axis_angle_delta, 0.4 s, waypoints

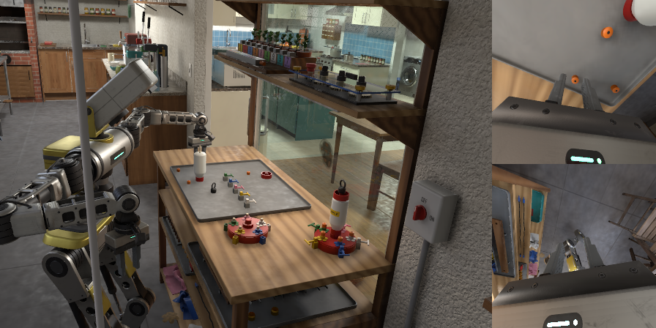R 297 -362 102, 0 0 -100, -50 -87 0, 37. L 231 668 60, 0 -1 -100, -73 -68 1, 31. Base. Camera 736 -1314 796, -12 93 -35, 99 15 5

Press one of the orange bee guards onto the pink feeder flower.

right position: 0.1 0.0 0.0
left position: -1.6 0.7 -0.9; rotation: 0.64 0.30 0.71 1.1
base: 0.0 0.0 0.0
